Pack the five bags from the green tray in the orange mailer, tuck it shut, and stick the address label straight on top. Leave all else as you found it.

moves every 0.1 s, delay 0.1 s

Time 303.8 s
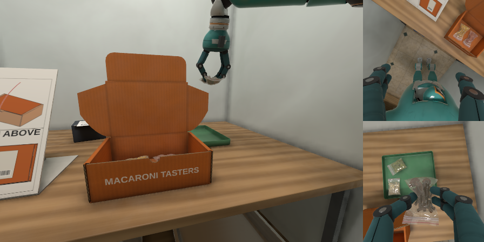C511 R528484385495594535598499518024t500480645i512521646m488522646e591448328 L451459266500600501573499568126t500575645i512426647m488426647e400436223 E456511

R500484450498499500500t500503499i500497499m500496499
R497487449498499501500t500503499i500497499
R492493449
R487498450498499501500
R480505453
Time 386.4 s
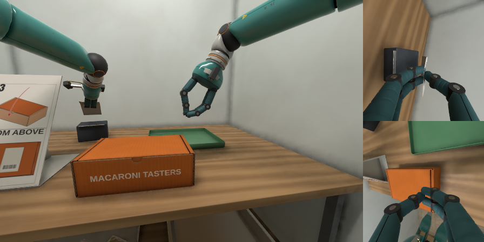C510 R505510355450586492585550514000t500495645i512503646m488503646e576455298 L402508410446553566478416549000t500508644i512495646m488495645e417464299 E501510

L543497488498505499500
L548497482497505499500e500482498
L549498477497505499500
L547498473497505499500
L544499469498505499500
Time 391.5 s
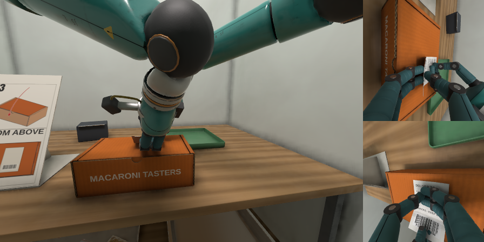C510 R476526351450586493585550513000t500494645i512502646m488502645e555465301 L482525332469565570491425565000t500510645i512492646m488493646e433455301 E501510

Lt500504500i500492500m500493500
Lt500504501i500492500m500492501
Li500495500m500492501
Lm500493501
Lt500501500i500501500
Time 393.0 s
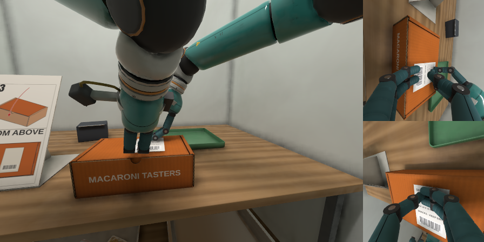C510 R476527351450586493585550513000t500493645i512502645m488502645e555465301 L476520322469565570491425565016t500517646i512485647m488484647e432447299 E501510

L452479508i500484500
L452478509
Rm500501501 L460482508e455486473
L471486506
L484492503
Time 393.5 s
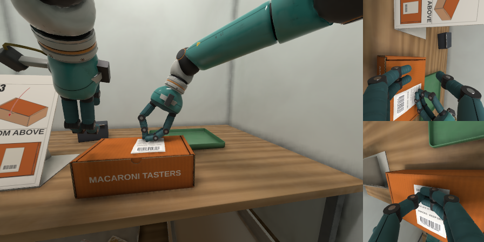C510 R476526351450586493585550513000t500493645i512501645m488502645e555465301 L453508327470565570491425565049t500534646i512468647m488468647e404439287 E501510

L494497501
hold
L500500501
hold
R500496498
R500489496500501500500
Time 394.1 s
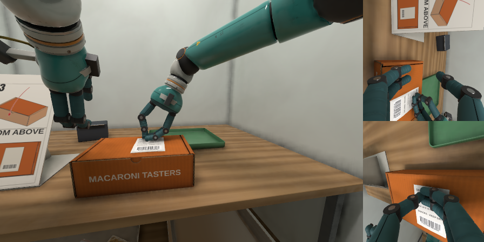C510 R476526351450586493585550513000t500493645i512502645m488502645e555465301 L450507327469565570491425565050t500534646i512467647m488467647e400438283 E501510

R494489496
R488495496
R488506496e491500499
R493513498
R498512500
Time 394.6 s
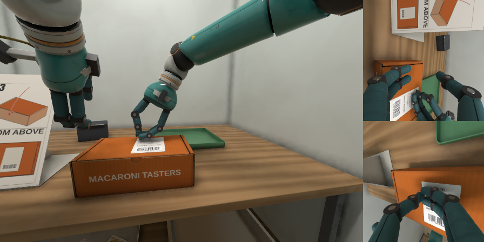C510 R472526349450586493586550512000t500494645i512503646m488503646e553463301 L450507327469565570491425565050t500534646i512467647m488467647e400437283 E501510

R500505500
R500497496
R501490491
R503489476
R507494460
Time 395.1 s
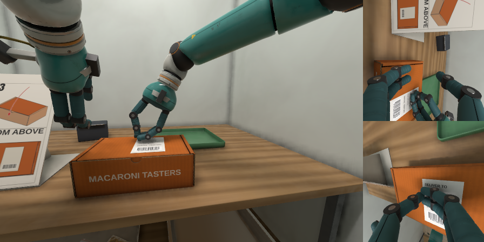C510 R473523343450586493586550512000t500494645i512502646m488503646e558459300 L450507327469565570491425565050t500534646i512467647m488467647e400437283 E501510

R506505464
R503514480
R501514493499500501500
hold
R501495500
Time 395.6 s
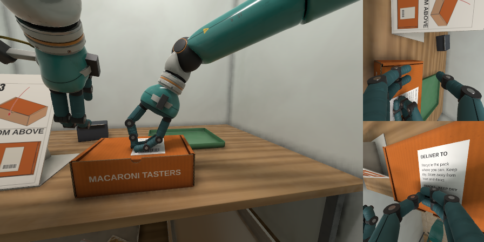C510 R474527333449586493585551512000t500494645i512502645m488503646e565457300 L450507327469565570491425565050t500534646i512467647m488467647e400437283 E501510

R502486502
R507486509t500502499
R512495515
R511507512
R506515506e499506501
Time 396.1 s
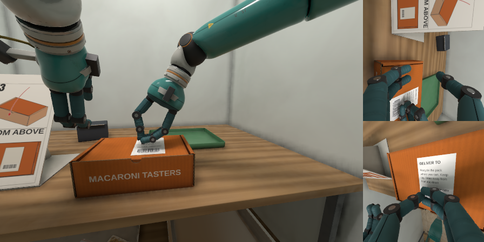C510 R478523338449586493585551512000t500494645i512503646m488503646e567456300 L450507327469565570491425565050t500534646i512467647m488467647e400437283 E501510

R502513502e497504501
Rm500499500e499500500
R501495499
R503487498
R509487495
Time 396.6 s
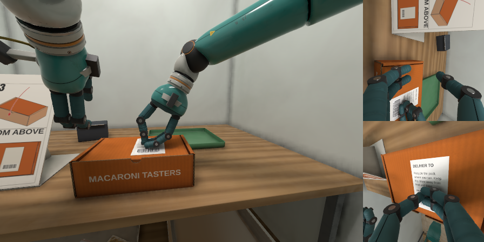C510 R479525338449586493585551512000t500494645i512502646m488503646e567457300 L450507327469565570491425565050t500534646i512467647m488467647e400438283 E501510

R515495490
R514506492
R507515496
R502514498
R500505500
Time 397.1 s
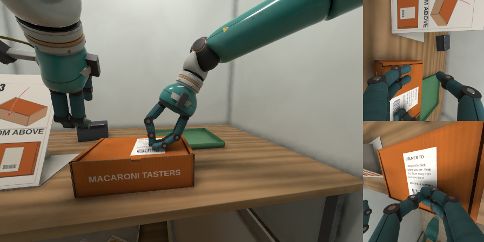C510 R484527335449586493585551512000t500494645i512502646m488503646e573455299 L450507327469565570491425565050t500534646i512467647m488467647e400437283 E501510

R500495503
R499487509
R496487525
R494495541500500499500
R494507535
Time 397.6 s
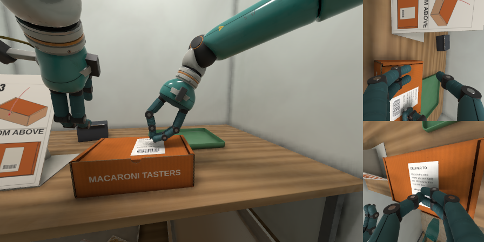C510 R484523343450586493585551512000t500494645i512502646m488503646e570456299 L450507327469565570491425565050t500534646i512467647m488467647e400437283 E501510

R496514519
R499511507
hold
R502491501
R503476500
